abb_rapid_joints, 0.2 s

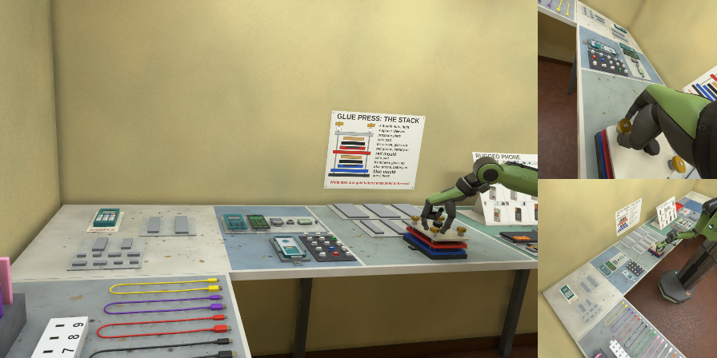R joints -20 10 120 -63 15, 377 -208 90, 2 0 -100, 99 -15 2, 17, tips 15 25 124, 15 70 125, 6 44 74, -10 40 66. Torso joints 825. Base. Camera 533 1052 478, 28 -93 -23, -95 -30 7
MoveAbsJ [-19.9,9.6,120.2,-62.8,15.0], vmax, fine, tool0;
g_MoveTo 17.2;
Set_thumb [15.4,24.5,124.1];
Set_index [15.1,70.0,125.0];
Set_middle [6.4,43.5,74.2];
Set_ring [-9.8,40.4,65.6];
Set_torso [824.7];
Set_base [0.0,0.0,0.0];

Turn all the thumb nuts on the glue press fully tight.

MoveAbsJ [-19.9,9.6,120.2,-62.8,14.9], vmax, fine, tool0;
g_MoveTo 18.4;
Set_thumb [14.8,23.3,124.5];
Set_index [15.3,70.3,125.1];
Set_middle [5.7,43.0,74.2];
Set_ring [-9.8,40.4,65.5];
Set_base [0.1,0.0,0.0];
